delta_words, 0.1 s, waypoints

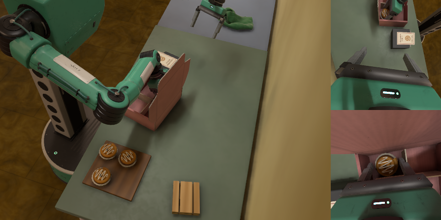R 55 1072 900, 39 89 -24, -52 0 -85, 77. L 211 860 1123, -33 86 -39, -77 0 64, 110. Base. Camera 1113, 4 79 61, 100 -4 0

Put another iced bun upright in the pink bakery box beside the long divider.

R left 1 up 52 near 1 tipaway 0 open 6 L left 1 B500500501
